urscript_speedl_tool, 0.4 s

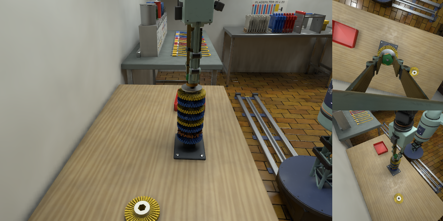R 84 249 701, 0 100 0, 8 0 -100, 41. Camera 561, -1 49 87, 100 2 0

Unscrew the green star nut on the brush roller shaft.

speedl(in_tool([0.000, 0.000, 0.000, 0.00, 0.00, -0.01]), a=5)
rq_move(171)
